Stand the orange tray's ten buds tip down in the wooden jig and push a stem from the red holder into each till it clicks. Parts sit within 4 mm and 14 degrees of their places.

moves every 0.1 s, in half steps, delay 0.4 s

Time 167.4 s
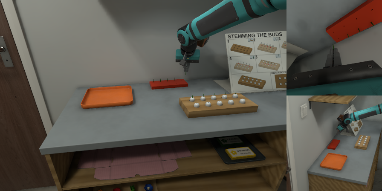C526 R555569471512585552402500522001

R575486380
R573492380
R573498380
R573506380
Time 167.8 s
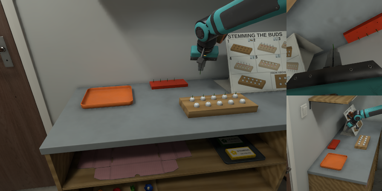C526 R568563450511584552402500521001

R573514382500502500500
R567528393
R557540408
R538542438
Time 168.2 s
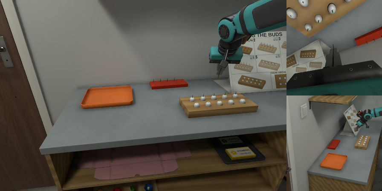C526 R582561428511584552402500521001

R520536466
R508522487
hold
hold
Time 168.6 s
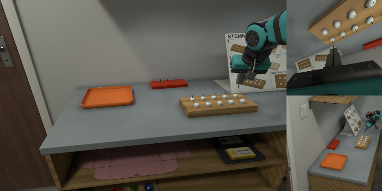C526 R594566408511584553402499522001

hold
R502504500
R502512502
R502516502
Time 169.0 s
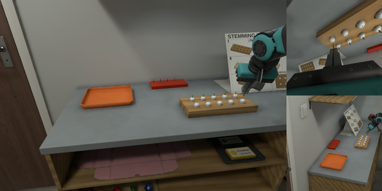C526 R597571404512584552402500522001

R502512500
R502510496
R500510496
R500512496
R498512498
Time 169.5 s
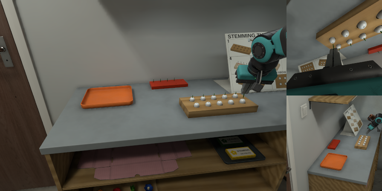C526 R597573405512585552402500522001

R500512498
R500512498
R500512498
R500510498
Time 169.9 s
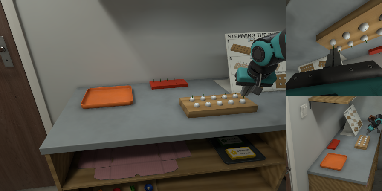C526 R597575405512584552402500522001

R500508498
R500506498
hold
R500502498
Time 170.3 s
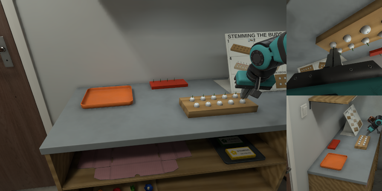C526 R597578404512585552402500522001

R500498498
R500492498
R500490498
R500488498
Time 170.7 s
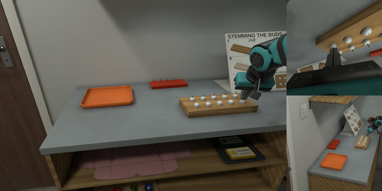C526 R597579404512584552402500522001

R500490498
hold
hold
hold
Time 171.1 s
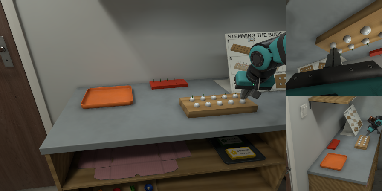C526 R597578404512584552402500522001

R500500498
R500504498
R500506498
R502504498500500500513
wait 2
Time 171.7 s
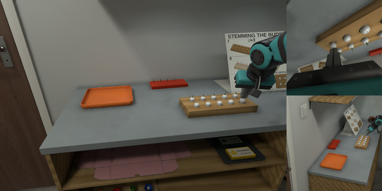C526 R597577404512584552402500522001

hold
R500496500
R500486500
R498472502
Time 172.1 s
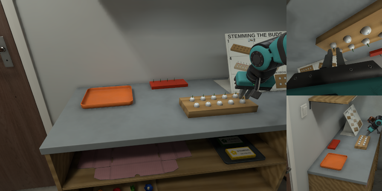C526 R597578404512585552402500522014

R489456513
R474444531
R451446561500502500500
R432456587
R419472604498504502500
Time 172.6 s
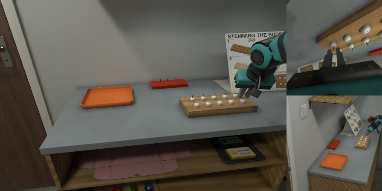C526 R597576405512585552402500522014

R415482612498504502500
R413490612498504502500
R414494611500504500500
R414500611500504500500
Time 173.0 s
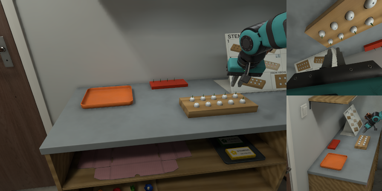C526 R587567417513585552403500523014

R413506610500504502500
R413510611500504502500
R413514611500504502500
R415520609500504502500
